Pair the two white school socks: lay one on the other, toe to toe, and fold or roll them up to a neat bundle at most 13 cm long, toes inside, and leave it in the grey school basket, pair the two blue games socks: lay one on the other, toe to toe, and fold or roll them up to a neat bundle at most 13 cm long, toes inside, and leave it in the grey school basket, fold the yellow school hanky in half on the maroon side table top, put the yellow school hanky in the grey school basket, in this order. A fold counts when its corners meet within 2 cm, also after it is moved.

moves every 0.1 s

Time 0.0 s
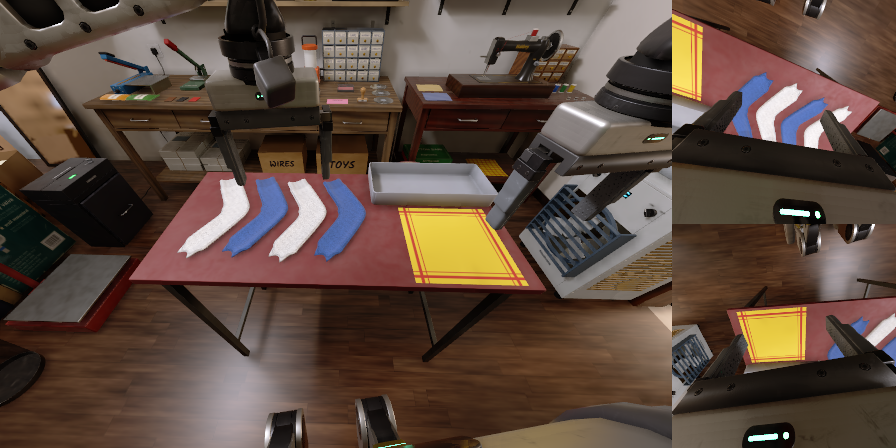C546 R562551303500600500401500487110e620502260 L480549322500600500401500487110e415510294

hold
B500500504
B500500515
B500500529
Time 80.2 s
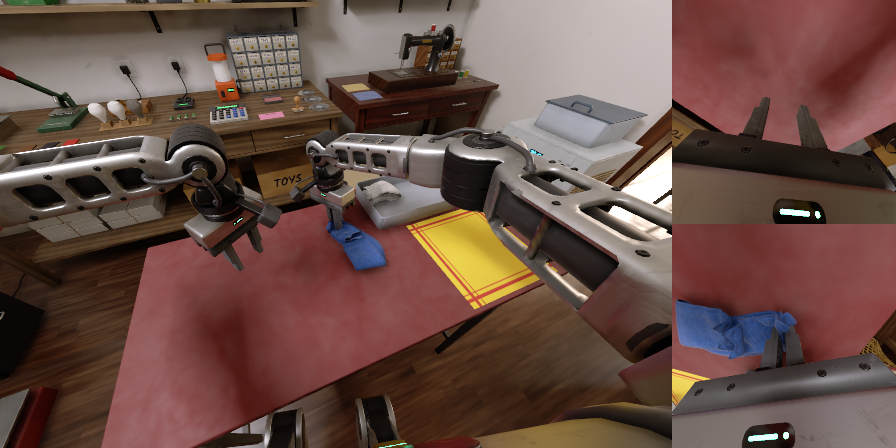C546 R499612356512599489428516568006e546542316 L456592316500600499445500417039e393535282

R504478496505500506500
R505478496507500508500
R504486497505500506500
R501495499502500502500
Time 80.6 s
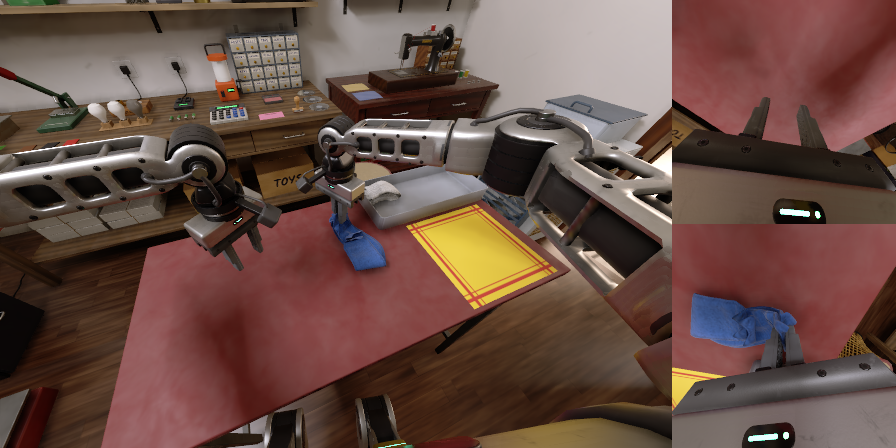C546 R501604354502600497427503568006e559537317 L456592316500600499445500417039e392535282

hold
hold
hold
hold
R505494492503503502500
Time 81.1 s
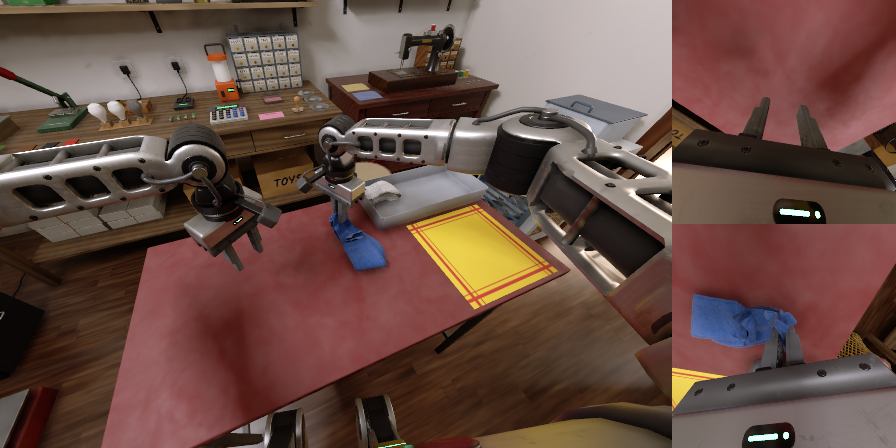C546 R501604354503600498427503568006e559537317 L456592316500600499445500417039e393535282

R510488485506505504500
R513485482508506506500
R513486481508507506500
R514488480509508507500
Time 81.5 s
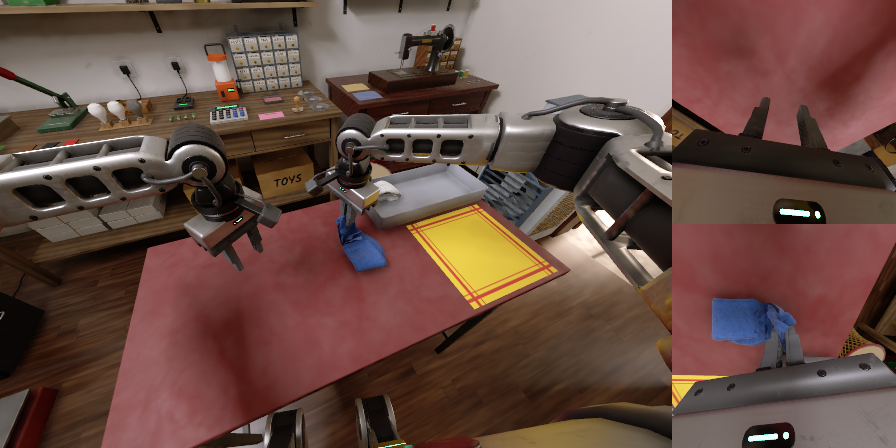C546 R506598347495599509434490574006e575533314 L456592316500600499445500417039e393535282

R513492479510508508500
R512497478511508509500
R511501479512508510500
R510505480512507510500
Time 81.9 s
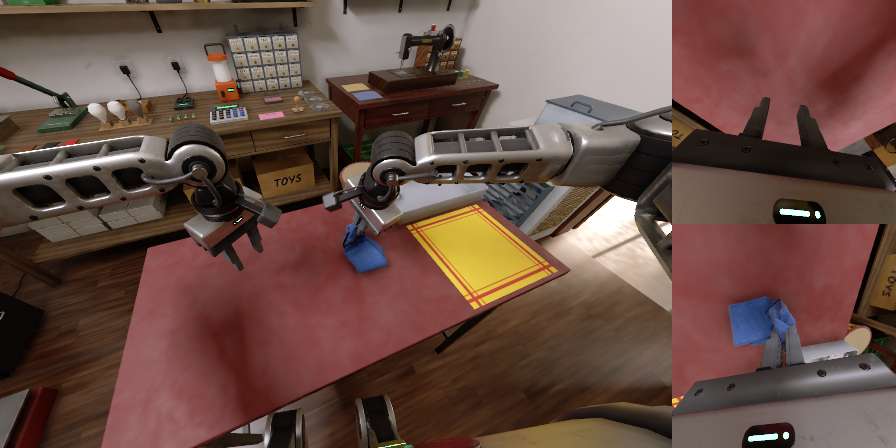C546 R512596338484595528446468578006e590533308 L456592316501600499445500417039e393535282

R509508481512505510500
R508511483512503509500e523512483
R507514485512502508500e519514484
R506515487511501507500e515516485
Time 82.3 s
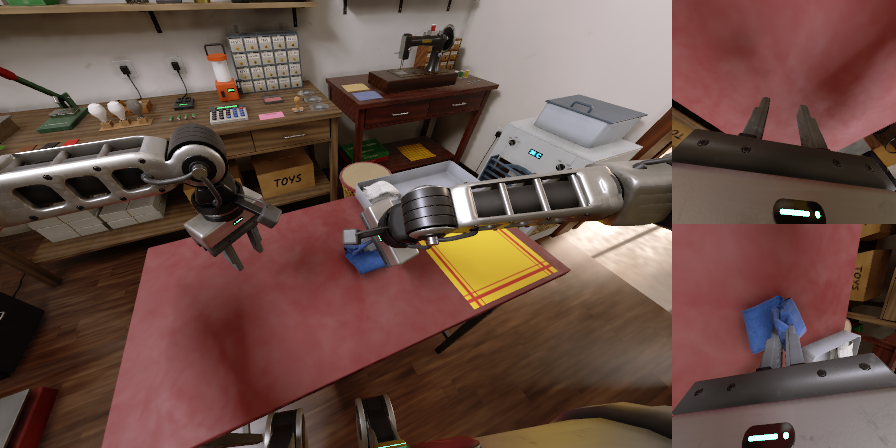C546 R516601330473585545456447573006e601539300 L456592316500600499445500417039e393535282

R505513489510500506520
R505507491506500504500
R505502493
R503500496
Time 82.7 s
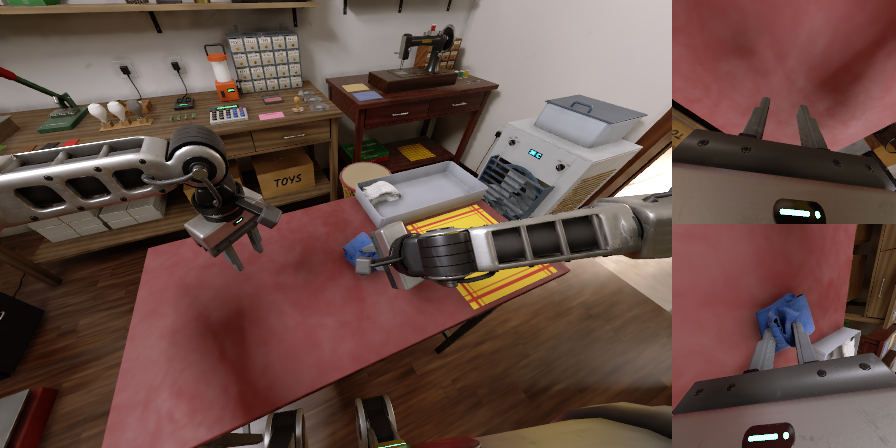C546 R518604326468579553460438568026e605543295 L456592316500600499445500417039e393535282

hold
hold
hold
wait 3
R504495494494500497507
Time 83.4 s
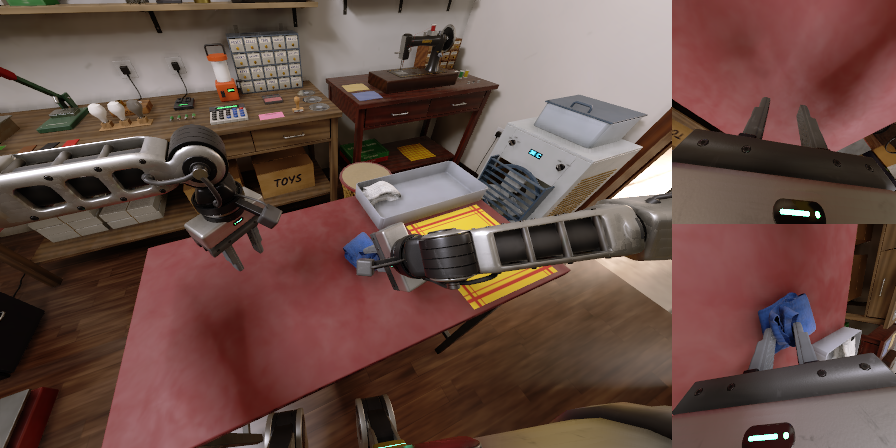C546 R518604325469579553460438568026e605543295 L456592316500600499445500417039e393535282

R508489488487499494517
R507485488486494490500
R505485491488488488511
R501486498492481487500
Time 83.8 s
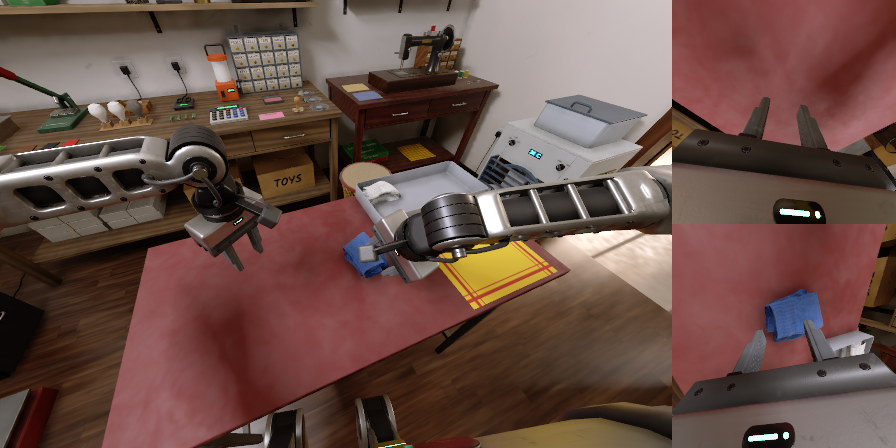C546 R521599321476591535446458573054e605535297 L456592316500600499445500417039e393535282

R498488503496475486510
R496490507498472486500
R495493509498470487510
R495495509498470488500e483485512
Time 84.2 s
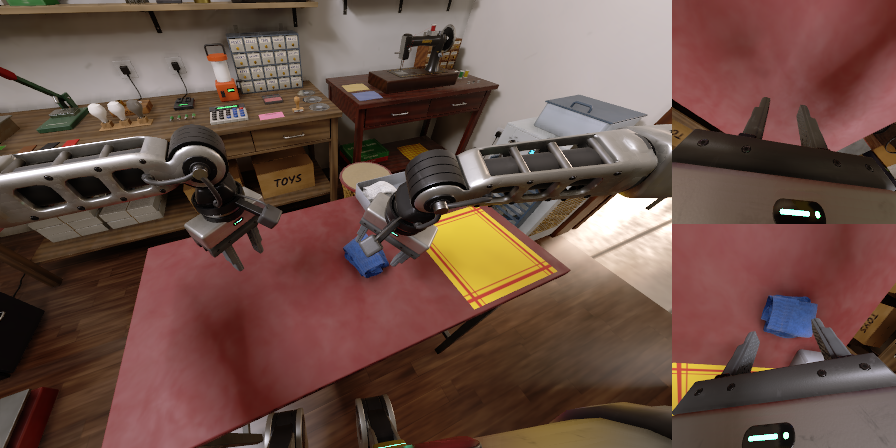C546 R520594323484596522414475546074e599528302 L456592316500600499445500417039e393535282

R495497509497469489510e484488511
R494499509497469490500
R495501509496469491510
R495501509496469492500
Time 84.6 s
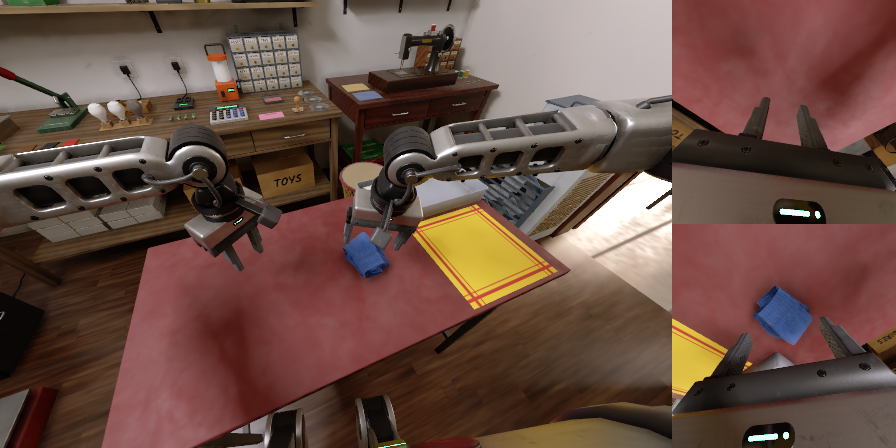C546 R517593327492599511400491502094e591525307 L456592316500600499445500417039e393535282

R495502509495468492510
R495503509495468493500
R495502509495471495500
R497501506496482497500
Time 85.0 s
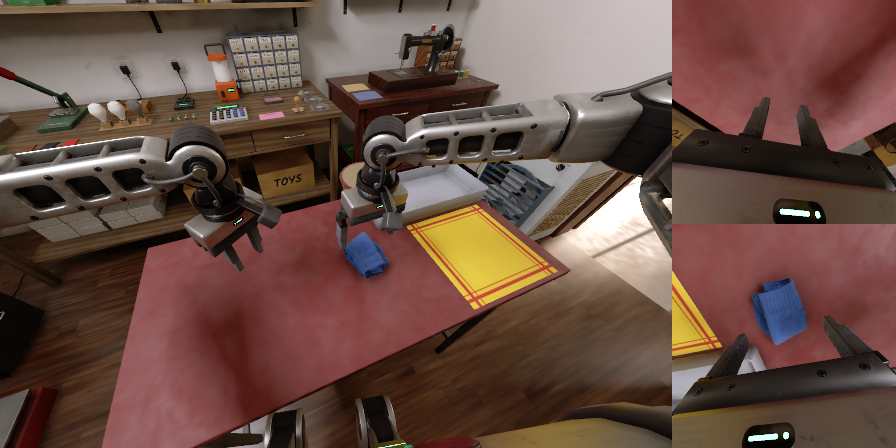C546 R515594331499600501410499457104e584525311 L456592316500600499445500417039e393535282

hold
hold
R501500500501500500500
hold
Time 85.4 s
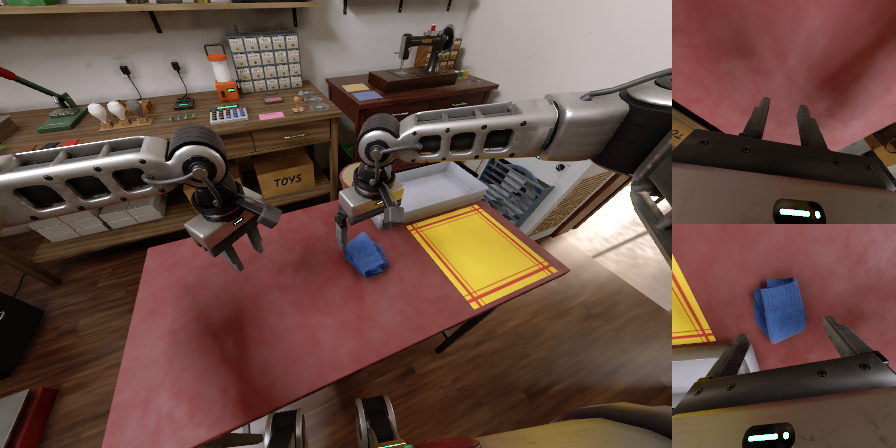C546 R515594332500600500412500452104e583525311 L456592316500600499445500417039e393535282

R500502500
R501514500
R503527500
R503533500
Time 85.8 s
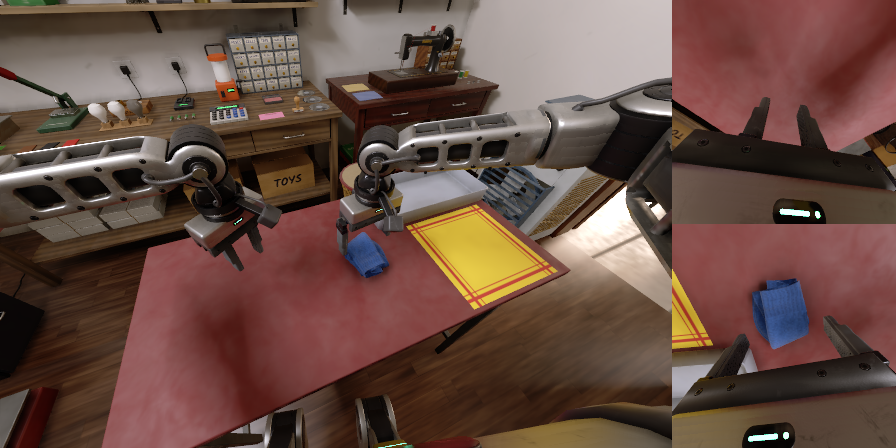C546 R515600332500600500412500452104e583528312 L456592316500600499445500417039e393535282

R502533500e495513502
R501528500
R501521500500500500468
R501513500
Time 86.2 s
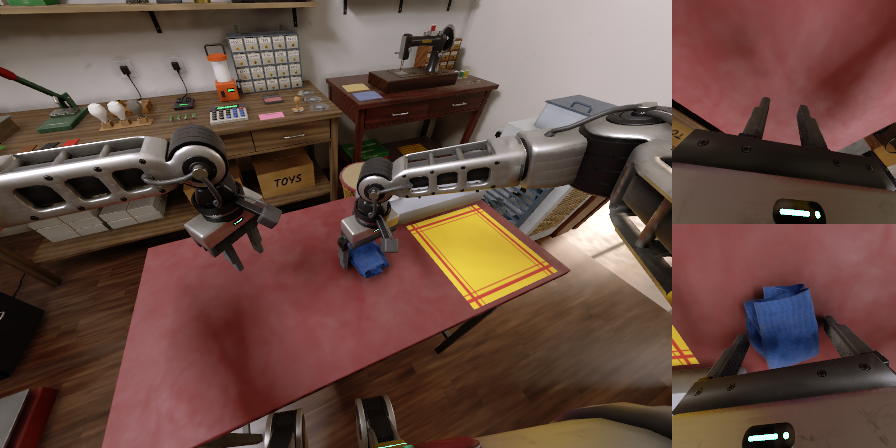C546 R516613332500600500412500452093e581534312 L456592316500600499445500417039e393535282

hold
R499501500
hold
R500501500500500500490
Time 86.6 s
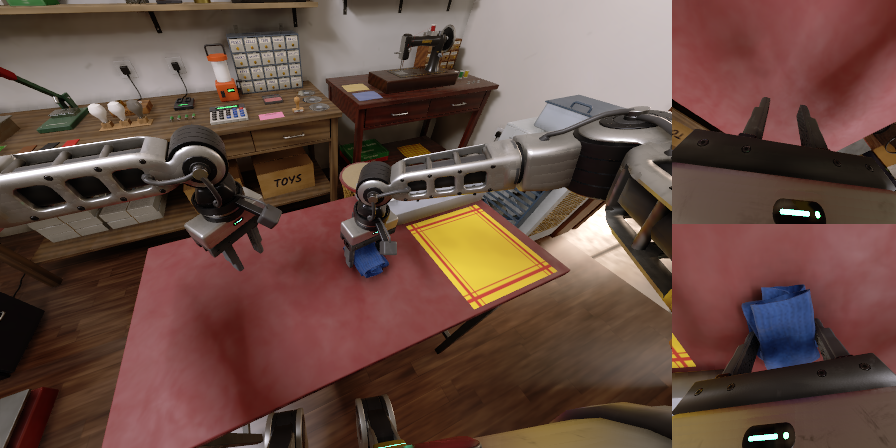C546 R516614332500600500412500452072e581534312 L456592316500600499445500417039e393535282

R500501500500500500490
R500501499500500500490
R500501499500500501490
R500501500499500501490
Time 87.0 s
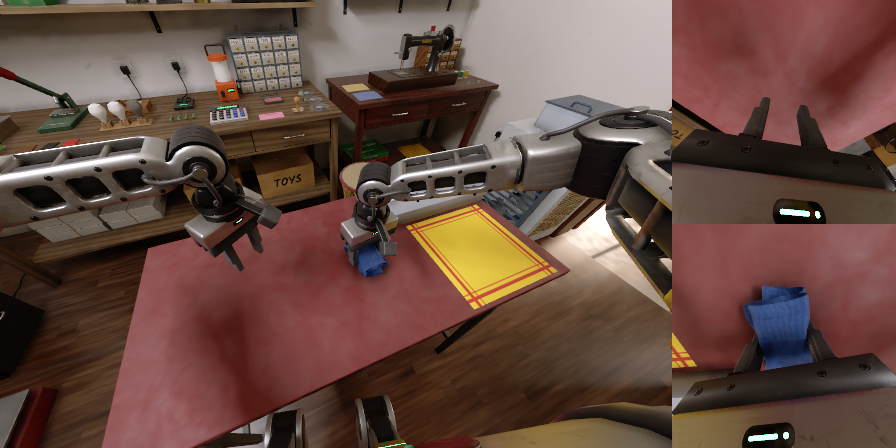C546 R516614332500600501412501452053e581534312 L456592316500600499445500417039e393535282

R500501500499500500490
R500501499500500500490
hold
hold
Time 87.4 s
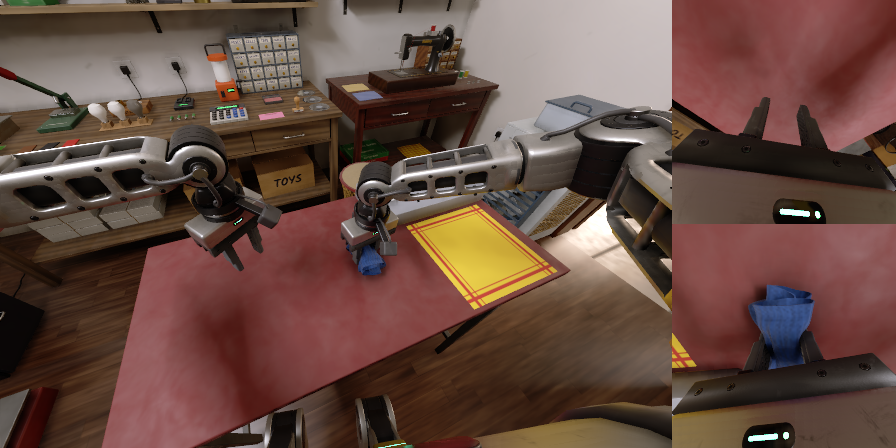C546 R516614332500600501412500452035e581534312 L456592316500600499445500417039e393535282

hold
R500501500499500500490
R500501500499500500490
R500501499500500500490
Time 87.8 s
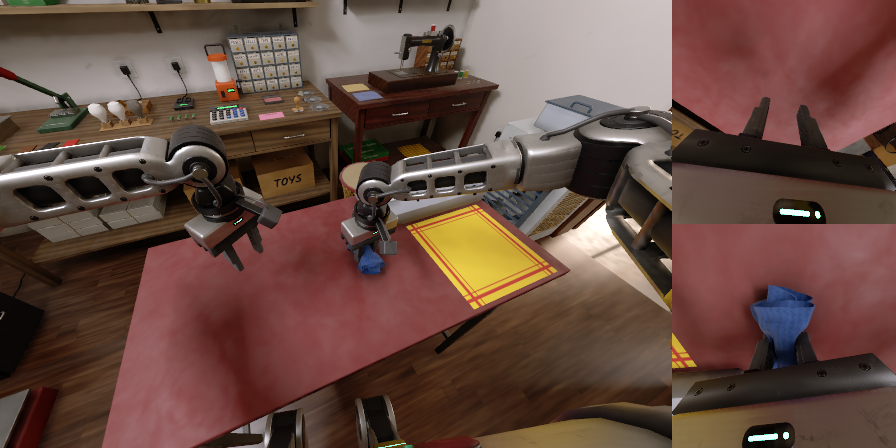C546 R516614332500600500412500452026e581534312 L456592316500600499445500417039e393535282

R500501499500500500490
R500501500500500500491
R500501500499500500491
R500501500499500500493
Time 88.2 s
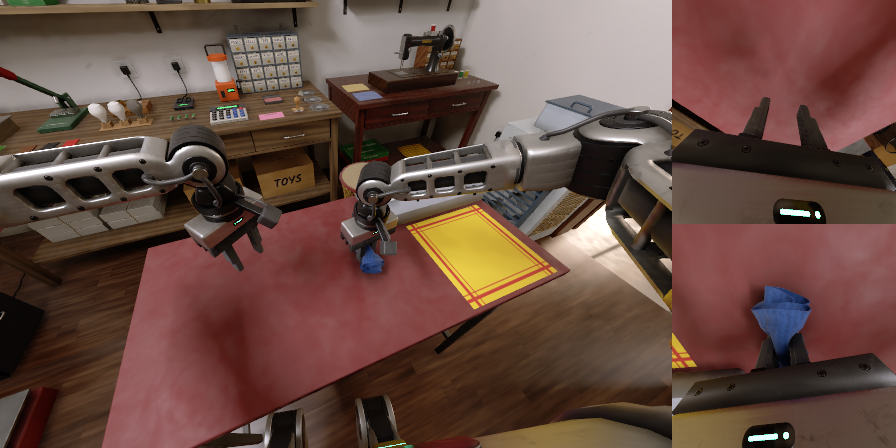C546 R516614332500600500412500452014e581534312 L456592316500600499445500417039e393535282

R500501500500500500493
R500495499500500501493
R500485499
R500475500
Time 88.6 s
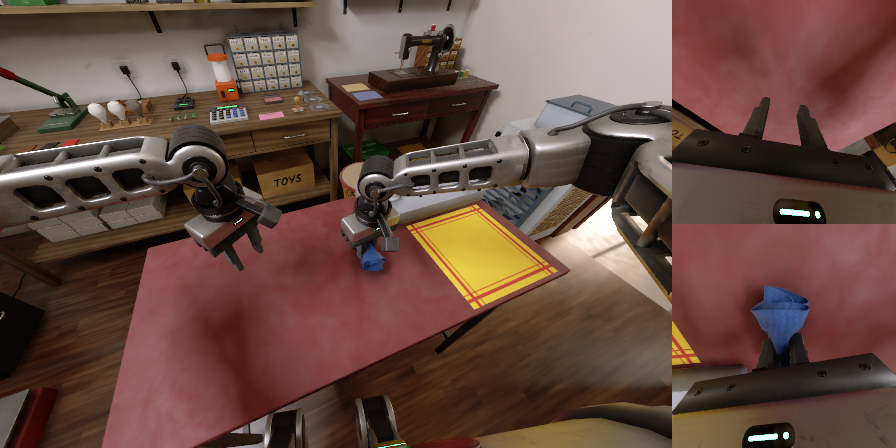C546 R516609332500600500412500452013e582533312 L456592316500600499445500417039e393535282

R500469501
R500469500
R500473500
R500482500
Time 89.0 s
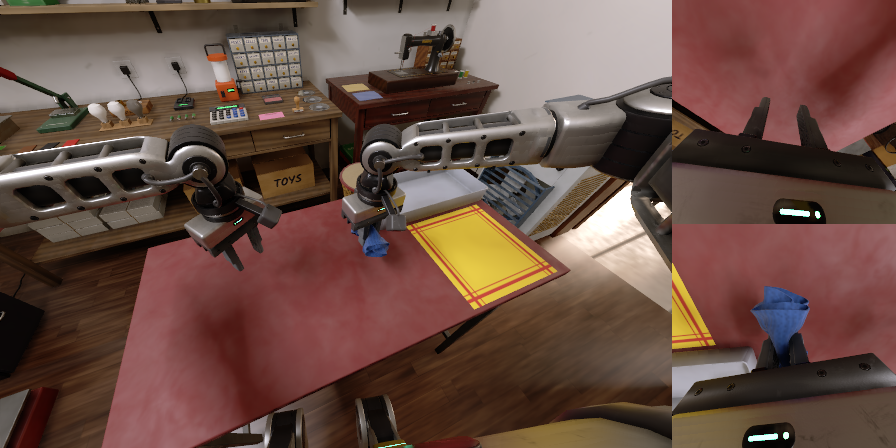C546 R516597332500600500412500452013e584527311 L456592316500600499445500417039e393535282

R500492500
R500498500
hold
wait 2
R501500502500502500500
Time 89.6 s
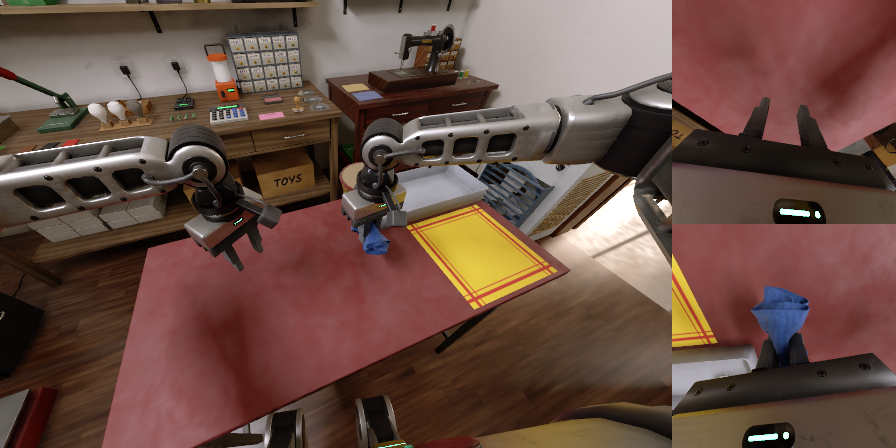C546 R516596332500600500412500452013e584526311 L456592316500600499445500417039e393535282

R505498510500513500500
R511495520499525500500
R514494525499531500500
R514494526500533499500e501494499
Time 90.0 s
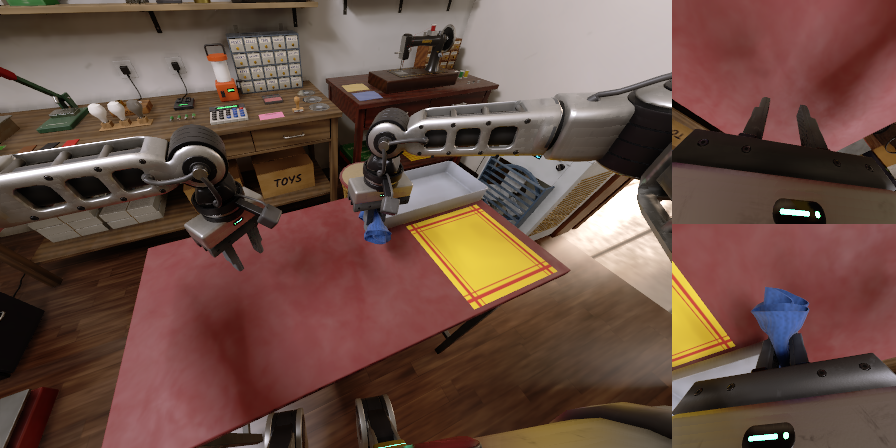C546 R520594339500600499402500482013e585526311 L456592316500600499445500417039e393535282

R515495527500534499500
R515496527500534499500
R517498527499534499500
R517499527500534500500
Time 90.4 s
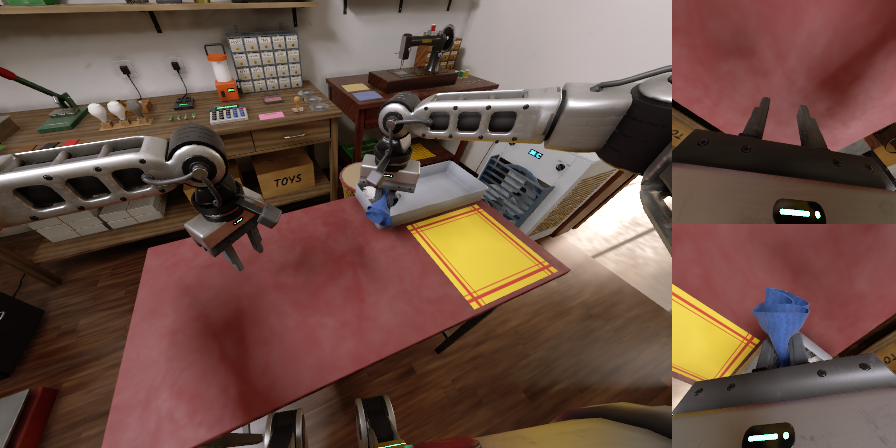C546 R527592351501600498406501533012e584525311 L456592316500600499445500417039e393535282

R518501528500534499500
R519502528500534499500
R519504527500534499500
R518506527500532499500
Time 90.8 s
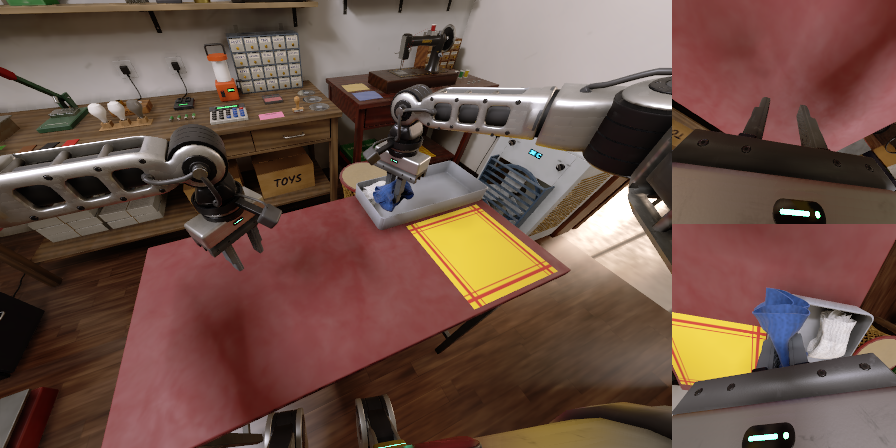C546 R535593363501600497435503576012e582526312 L456592316500600499445500417039e393535282

R515515522500527499500
R509526516500520499500
R503533508501511499500
R497533501
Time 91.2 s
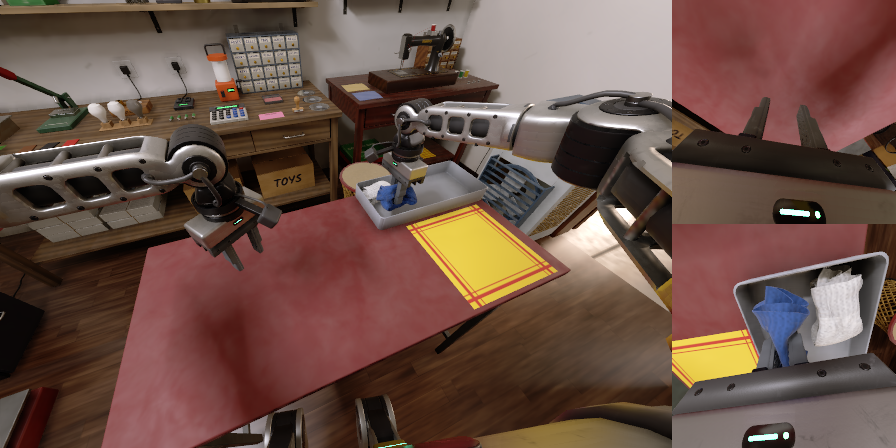C546 R539603371501600497460504592012e577532314 L456592316500600499445500417039e393535282

R494527498
R492519497500500500512
R493510499
R496503502500500500528
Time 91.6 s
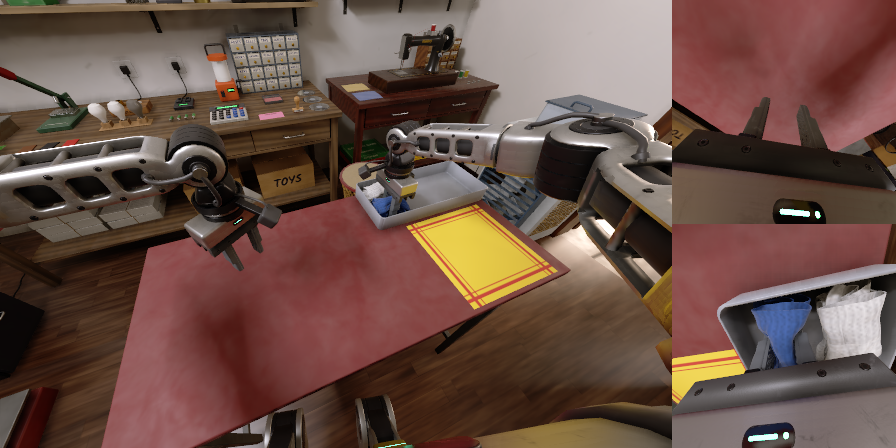C546 R536612370501600497461503592024e574537314 L456592316500600499445500417039e393535282

R498500504
R498501503
R499500502
hold
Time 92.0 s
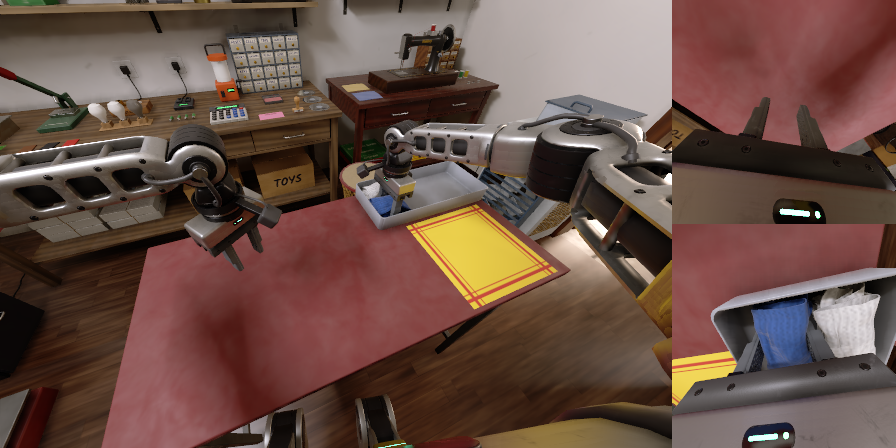C546 R536612371501600497461503592052e573537315 L456592316500600499445500417039e393535282

hold
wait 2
R500486500e502488500
R500470501500500500503
R500460501
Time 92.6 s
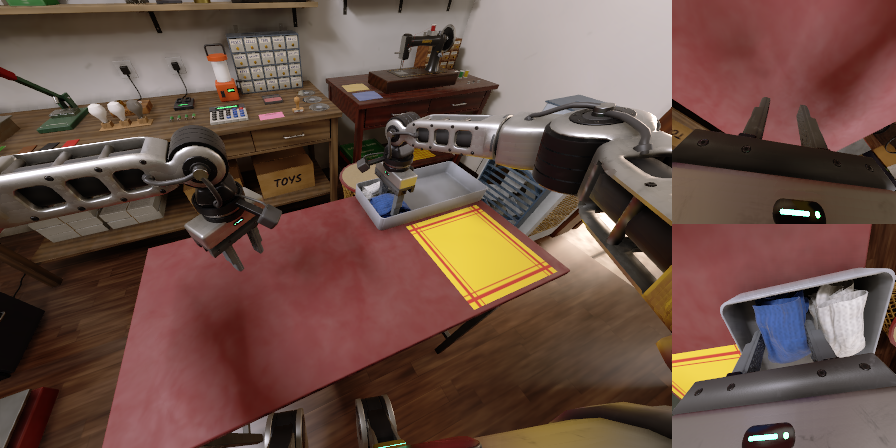C546 R536606371501600497461503592055e574533315 L456592316500600499445500417039e393535282

R501460498500500500496 L503500499500498500500
R504469484500500501497 L515500497501489500500
R508481469500501501497 L529500494501481500500
R511491460500501501500 L537500491500476499500
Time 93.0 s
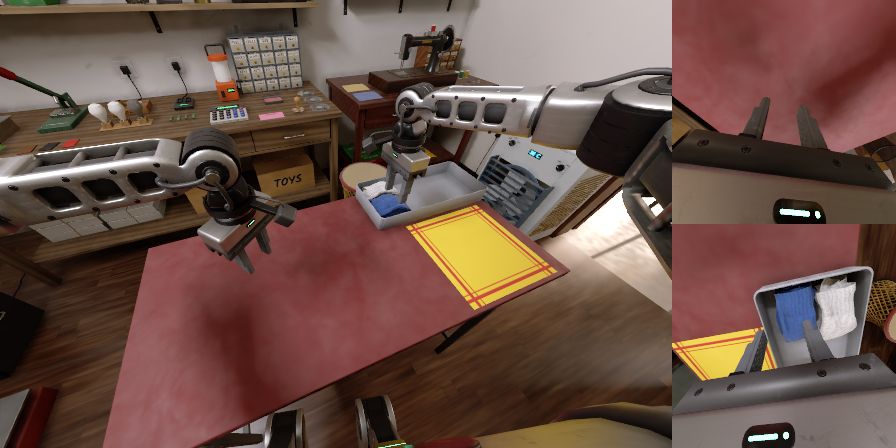C546 R538593365501600498461502592049e583525311 L463592314500600500458500409039e397536285

R512498456500501501497 L540501490500473499500
R512502454500501501500 L541501491500472499500
R512502454500501502496 L541500491500472499500
R511502455 L540500491500473499500
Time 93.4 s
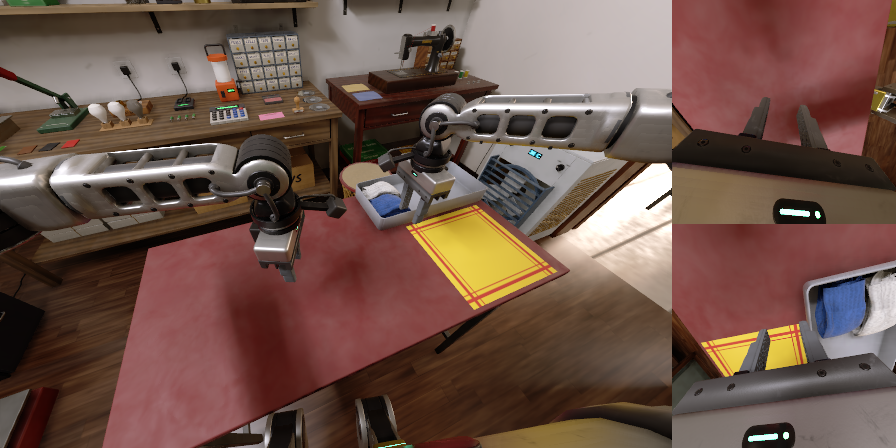C546 R543592345499600499462501593042e599524302 L481592310502600501498501400039e410538294

R511502456 L540500491500473499500
R510501460500501501500e523498477 L536501492500475498500
R509501467 L529501493500480498500
R505500481499500501500 L516500496500489499500
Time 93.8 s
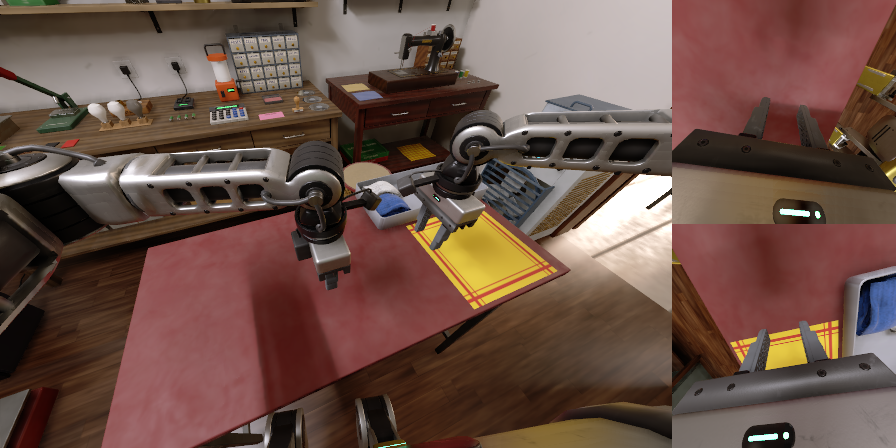C546 R547592328497600500463499593042e610524292 L496592307503600501534500406039e423540299

R501500494499500500497 L505499499500496500500
R499501500499500500497
hold
hold
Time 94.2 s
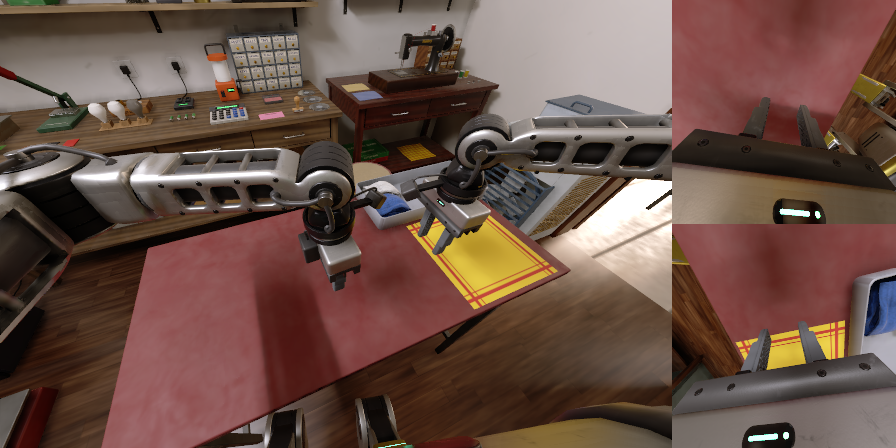C546 R548592326497600498463500593039e610524291 L498592306503600501537500407039e424540299

hold
B500500498
B499500491
B497500481
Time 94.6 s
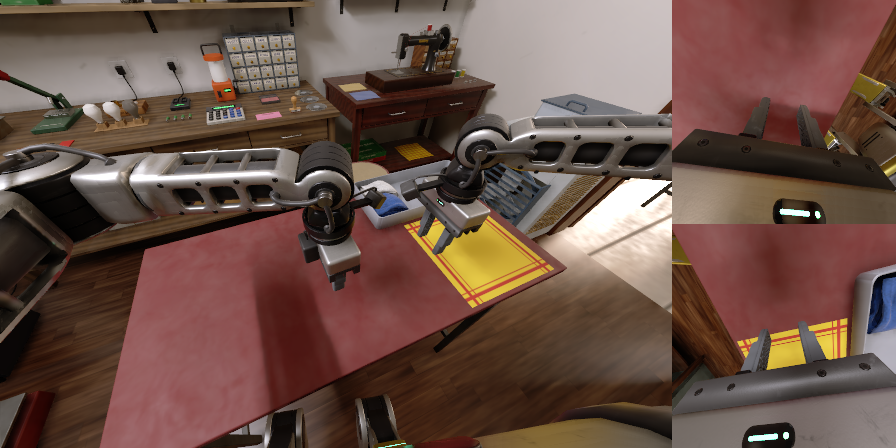C546 R548592326497600498463500593039e610524292 L498592306503600501537500407039e424540299

B495500470
R501499499 L501500500 B493500461
B492500453
R501500500 B491501445
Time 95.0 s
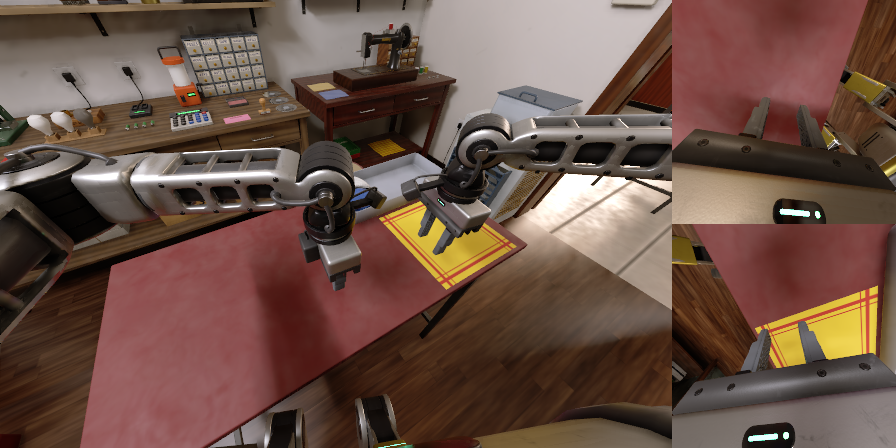C546 R548592326497600498463500593039e609524294 L498592306503600501537500407039e423540298

B490501437
B489501432
B489501427
L501500500 B488501424
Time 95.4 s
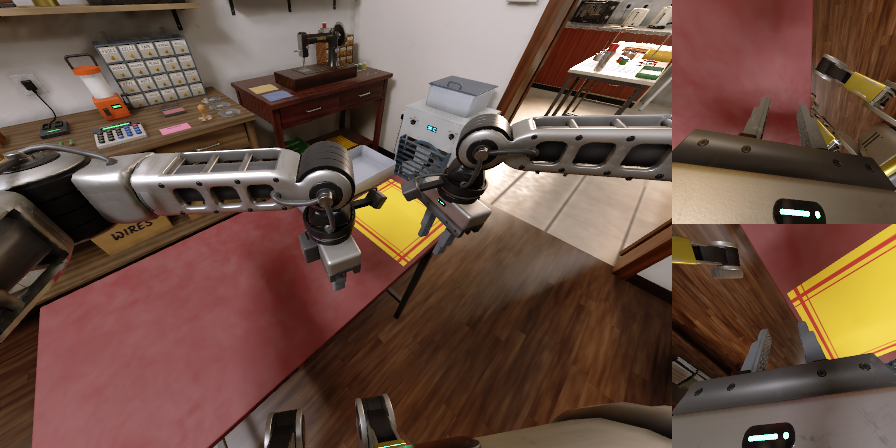C546 R548592326497600498463500593039e608524295 L498592306503600501537500407039e422540298

B487501422
R501500499 L500500499500501500500 B487500421
B488501421
R500500500 L500500500 B488501424
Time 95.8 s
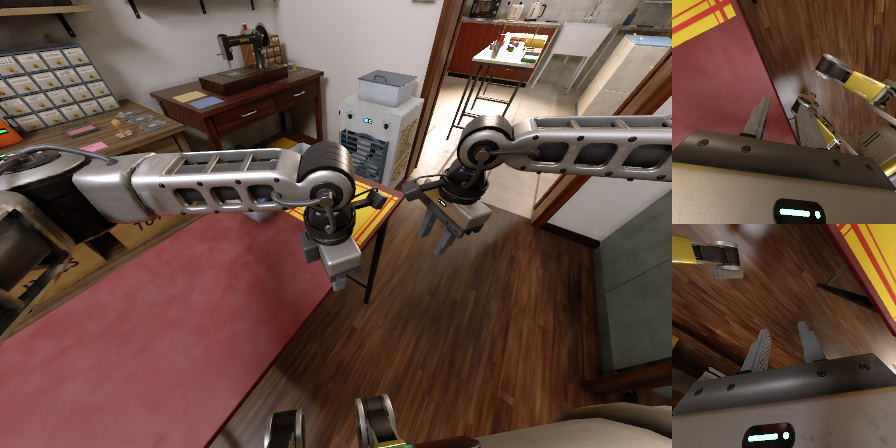C546 R548592326497600498463500593039e609524294 L498592306503600501536500407039e422540298

B488501427
B489501431
B490501437
B491500444
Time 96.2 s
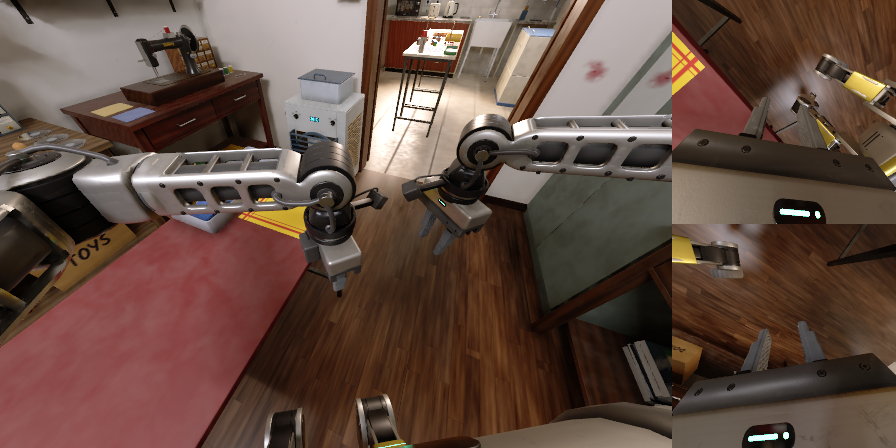C546 R548592326497600498463500593039e609524293 L498592306503600501536500407039e423540298

B492500451
B494500460
R499500501 L499500500 B495500469
B497500479
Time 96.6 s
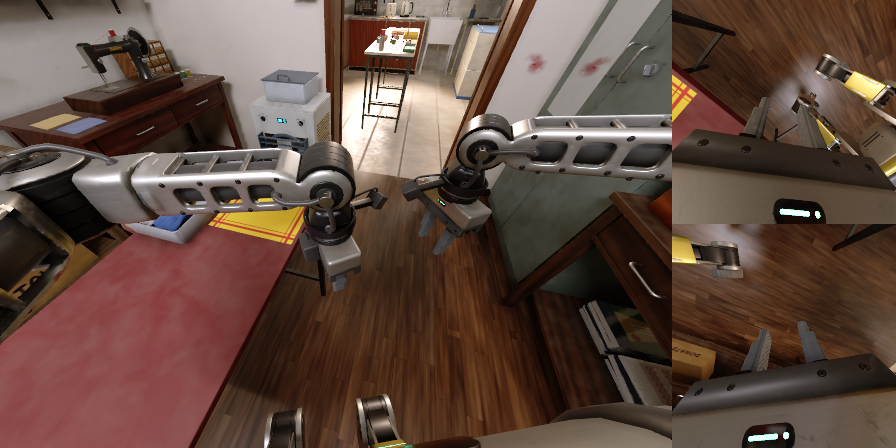C546 R548592326497600498463500593039e610524292 L498592306503600501536500407039e424540299

R499500500 L499500500500499500500 B498500489
R499500500 B502500494
B511500489
B523500476
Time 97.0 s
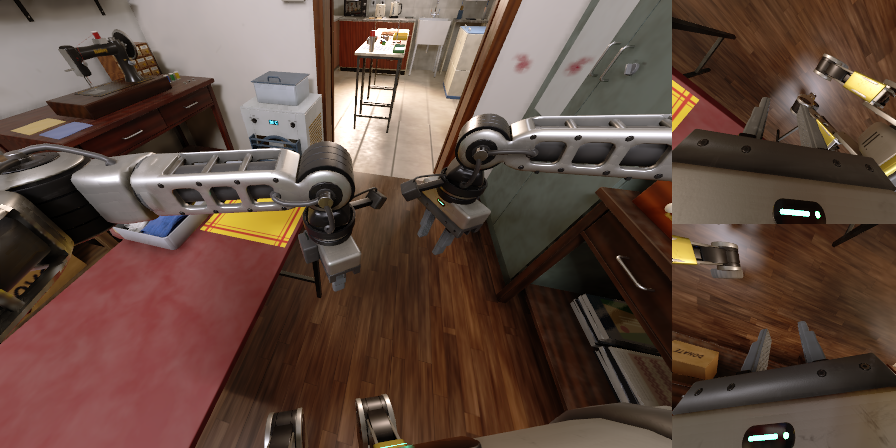C546 R548592326497600499463500593039e610524291 L498592307503600502537500407039e424540298

R501501501500500500500 B535499463
B544498452
L501501501 B552497443
B558497436
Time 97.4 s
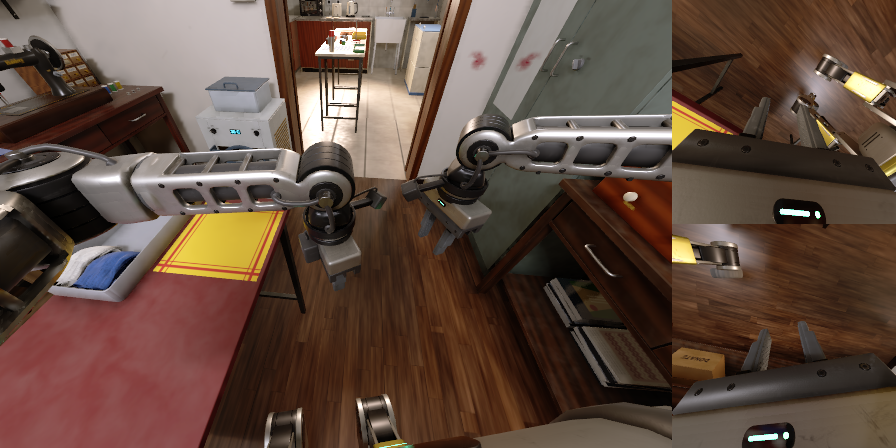C546 R548592326497600499463500593039e610524290 L498592307503600501537500407039e423540294

B562496432
B564496430
R501500500 B563496431
B560496434
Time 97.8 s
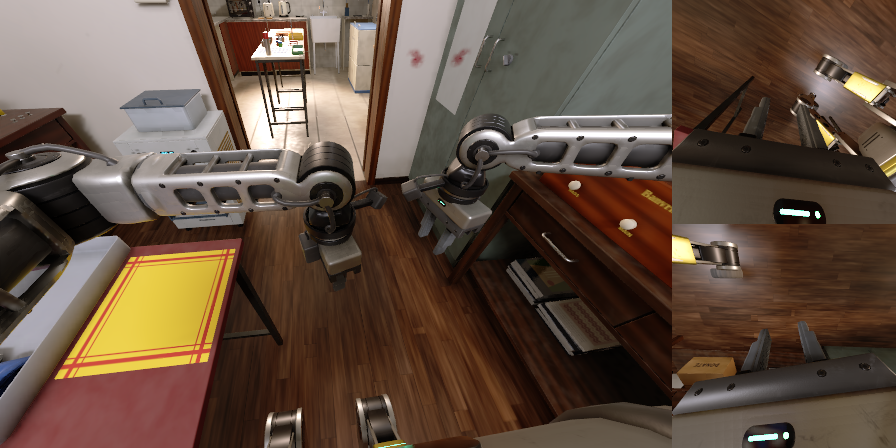C546 R548592326497600499463500593039e610524290 L498592306503600501537500407039e423540294

B555496439
B548497447
B539498457
B529499468
